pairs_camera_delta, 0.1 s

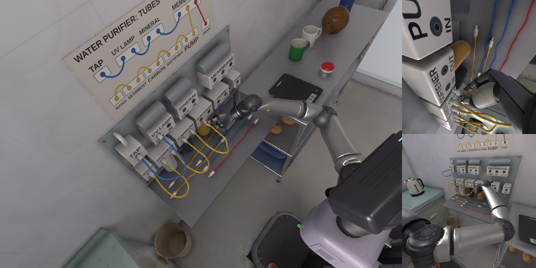R 35 -43 948, -99 17 1, 11 58 81, 3, tips 12 28 104, 13 49 106, 6 38 53, -8 36 46. Base. Camera 1786, -15 -51 -85

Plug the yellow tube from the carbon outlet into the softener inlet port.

position x=-10 y=-6 z=+7 rotation rx=-0.1 ry=+0.1 rz=+0.1 grip=-3 thumb thumb_x=+2 thumb_y=+14 thumb_z=-5 index index_x=+2 index_y=-14 index_z=-5 middle middle_x=+0 middle_y=+0 middle_z=+0 ring ring_x=+0 ring_y=+0 ring_z=+0
